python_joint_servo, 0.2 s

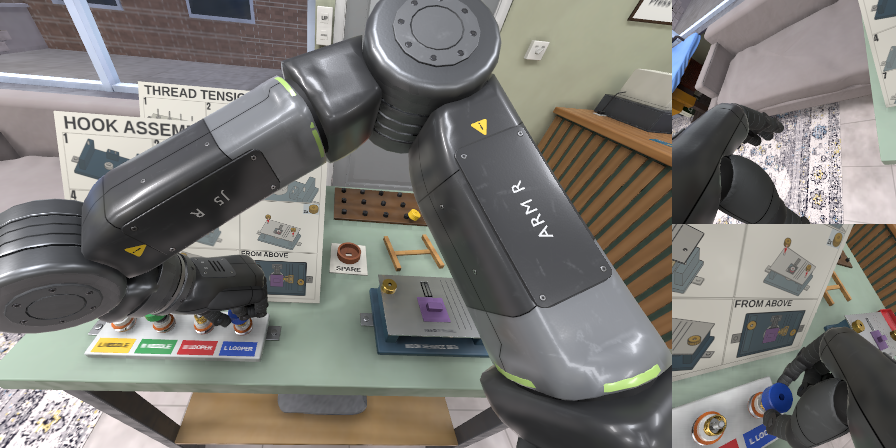R joints 134 3 -110 106 -67 103 -12, 384 -35 69, 0 0 -100, 24 -97 0, 13, tips 15 27 124, 15 66 126, 6 44 74, -10 40 65, -21 39 59. L joints 132 68 -67 100 92 -109 32, 419 370 312, 0 0 -100, -100 0 0, 96, tips 15 12 123, 21 -106 124, 4 -106 125, -13 -107 122, -28 -104 102. Torso joints 183. Base. Head -29 32. Camera 153 -41 414, 65 -41 -64, -48 -87 8
right.servo_j([2.342, 0.047, -1.915, 1.858, -1.165, 1.789, -0.217])
right.gripper.move(0.013)
right.move_thumb(0.015, 0.027, 0.124)
right.move_index(0.015, 0.066, 0.126)
right.move_middle(0.006, 0.044, 0.074)
right.move_ring(-0.010, 0.040, 0.065)
right.move_little(-0.021, 0.039, 0.059)
left.servo_j([2.302, 1.179, -1.166, 1.746, 1.600, -1.907, 0.566])
left.gripper.move(0.096)
left.move_thumb(0.015, 0.012, 0.123)
left.move_index(0.021, -0.106, 0.124)
left.move_middle(0.004, -0.106, 0.125)
left.move_ring(-0.013, -0.107, 0.122)
left.move_little(-0.028, -0.104, 0.102)
torso.move(0.183)
base.move(0.000, 0.000, 0.000)
head.move(-0.505, 0.560)

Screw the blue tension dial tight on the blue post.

right.servo_j([2.342, 0.046, -1.914, 1.857, -1.165, 1.789, -0.218])
right.gripper.move(0.000)
right.move_thumb(0.017, 0.054, 0.114)
right.move_index(0.020, 0.036, 0.114)
right.move_middle(0.006, 0.044, 0.071)
right.move_ring(-0.010, 0.040, 0.063)
right.move_little(-0.021, 0.039, 0.056)
head.move(-0.504, 0.560)
